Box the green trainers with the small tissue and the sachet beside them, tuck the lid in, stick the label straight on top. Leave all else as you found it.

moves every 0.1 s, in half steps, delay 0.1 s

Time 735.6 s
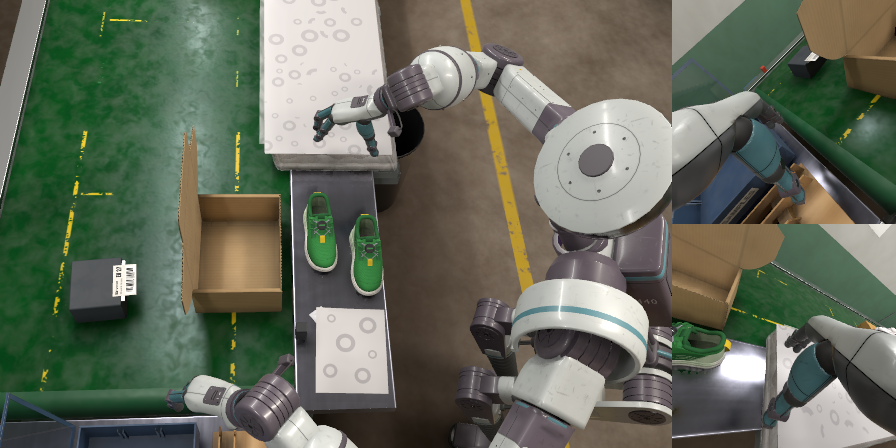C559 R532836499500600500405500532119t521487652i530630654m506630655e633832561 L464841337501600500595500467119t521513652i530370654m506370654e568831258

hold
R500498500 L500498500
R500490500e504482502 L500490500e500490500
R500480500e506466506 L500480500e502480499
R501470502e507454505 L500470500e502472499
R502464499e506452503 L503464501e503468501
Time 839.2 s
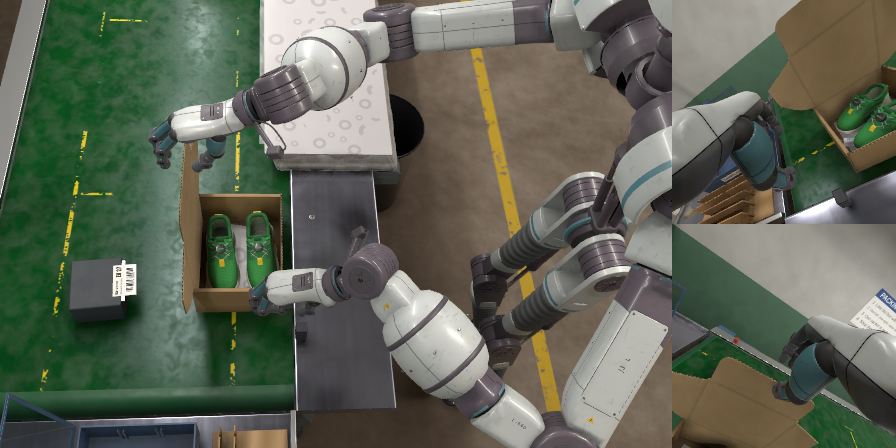C559 R447770433466594499406466497039t521528653i530588655m506588655e552768524 L495817381483598499598517503045t519486650i521398651m509446593e614792305

hold
hold
hold
Lt499500500i500499500
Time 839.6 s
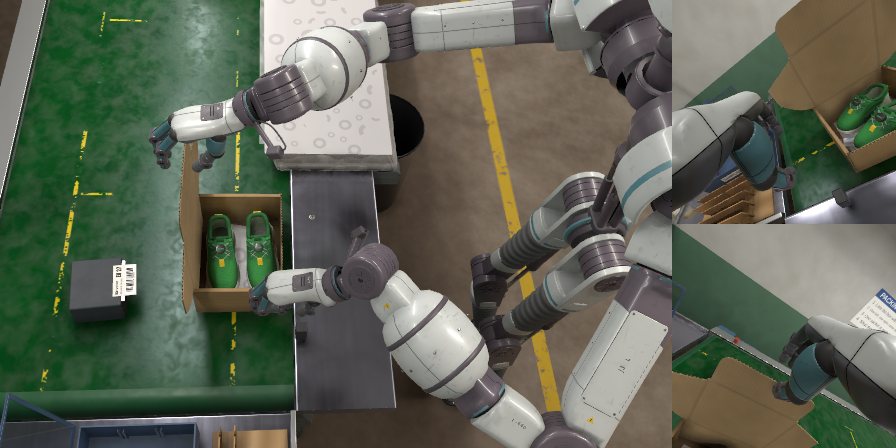C559 R447770433466594499406466497039t521528653i530588655m506588655e552768524 L495817381483598499598517503045t519486650i521398651m509446593e614792305

Lt501505502i501494502m499499509
Lt502514504i504485504m498493532
Lt504518504i506479503m497462555
Lt504517501i507482500m498436549
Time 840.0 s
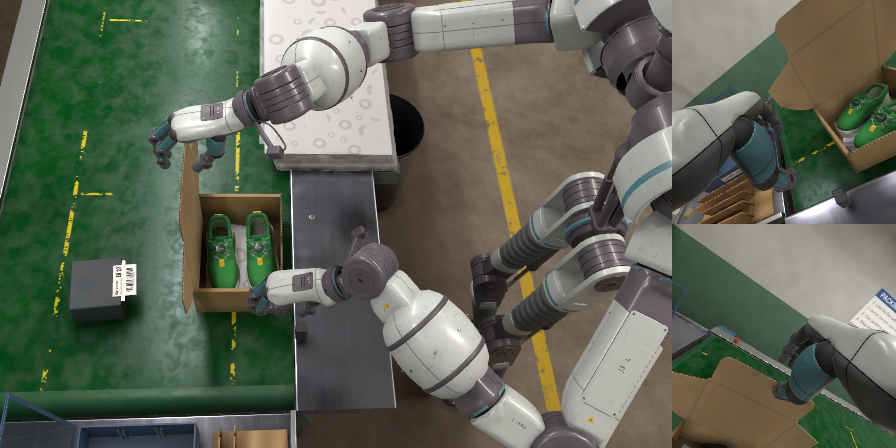C559 R447770433466594499406466497039t521528653i530588655m506588655e552768524 L495817381483598499598517503054t520492652i523390654m508445605e614792305

Lt500515498m499441527
Lt499509498i503496499m501465506
Lm500481500
hold
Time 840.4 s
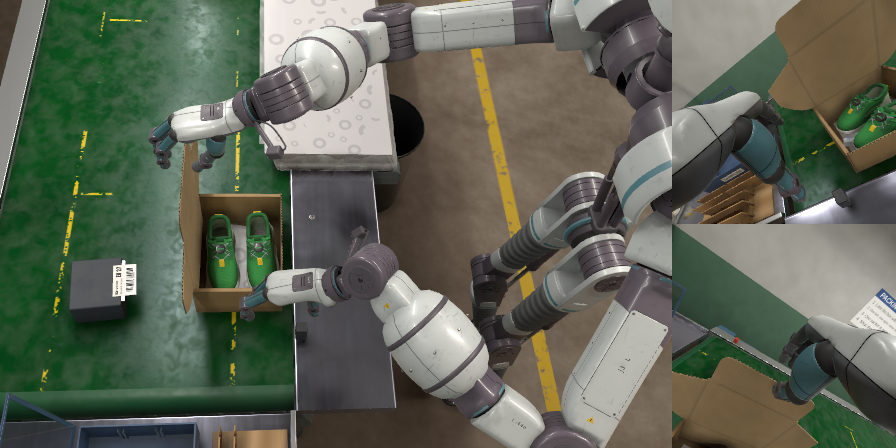C559 R447770433466594499406466497039t521528653i530588655m506588655e552768524 L495817381483598499598517503117t522513652i530373655m506379655e614792305

hold
R498514501e503500505
R498530501e506508506
R497552502e512520505
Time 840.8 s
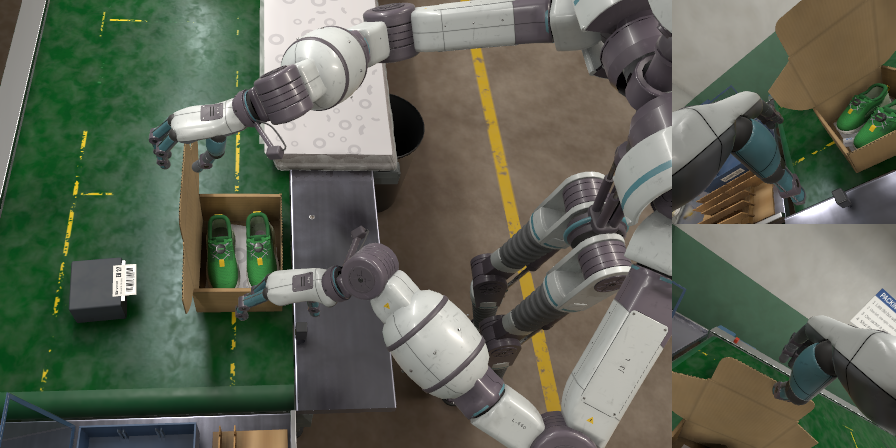C559 R447771433466594499406466497039t521528653i530588655m506588655e552768525 L495817381483598499598517503119t522513652i530371654m506370654e614791305

R497564502t500502500i500499500m500499500e515528503
R497558502i500498500m500498500e514526504
R498544501e511520503
R500526500
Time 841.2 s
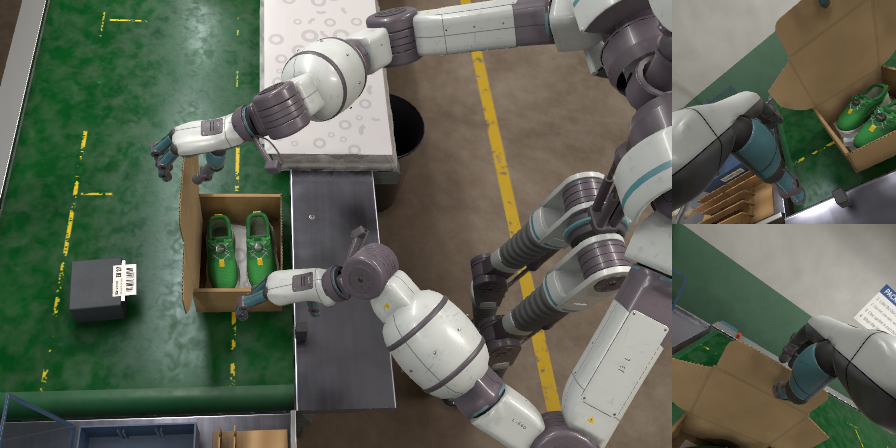C559 R447783433466594499406466497036t521530653i530586655m506586655e555774525 L495817381483598499598517503119t522513652i530371654m506370654e614792305

hold
R500500500
Rt500502500i500497500m500497500
Rt500505500i500494500m500494500
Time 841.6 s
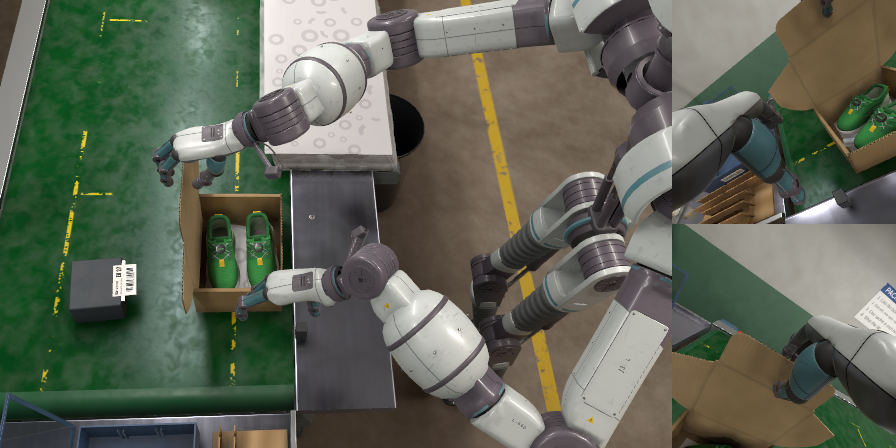C559 R447785433466594499406466497035t521530653i530586655m506586655e555774525 L495817381483598499598517503119t522513652i530371654m506370654e614791305

Rt500501500i500499500m500499500
Rt500508499i500494499m500497499
Rt500501500i500497500m500498500
Rt500504500i500495500m500495500
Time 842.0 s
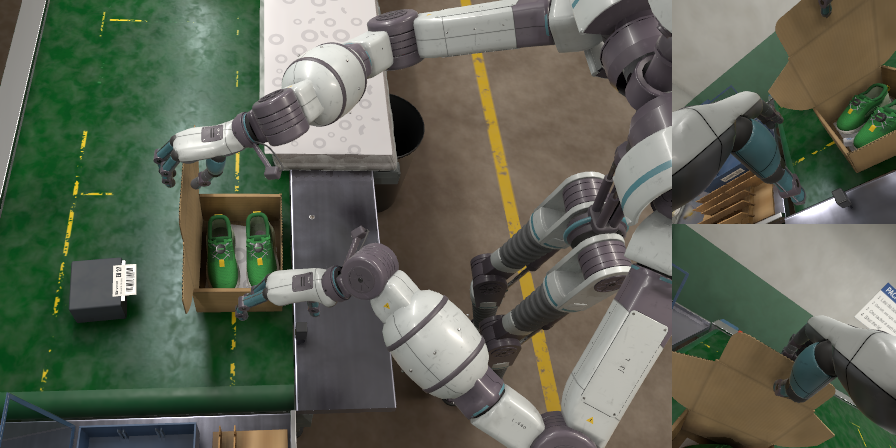C559 R447785433466594499406466497028t522534653i530582655m506582655e555775525 L495817381483598499598517503119t522513652i530371654m506370654e614791305

Rt500503500i500496500m500495500
Rt500504500i500496500m500495500
Rt500501500i500499500m500499500
Rt501509497i500493498m500497498
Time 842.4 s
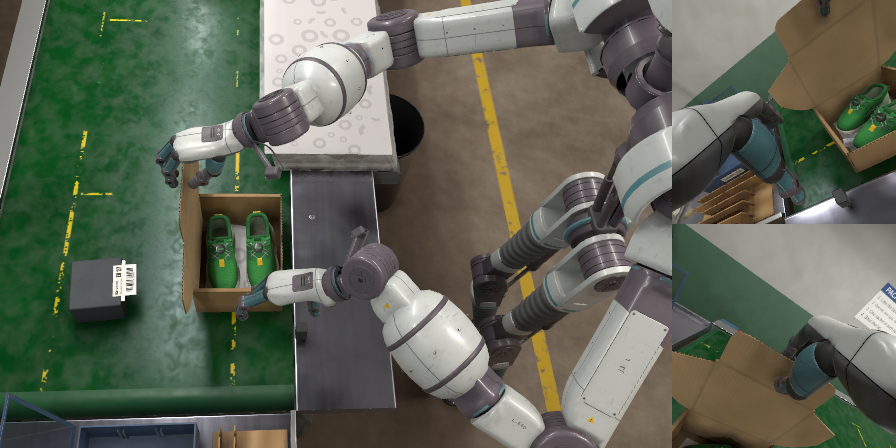C559 R447785433466594499406466497017t522539653i530576655m506576655e555775525 L495817381483598499598517503119t522513652i530371654m506370654e614792305

Rt500501500i500498500m500498500
Rt499503500i500496500m500496500
Ri500498501m500497501
Rt500503500i500496500m500495500
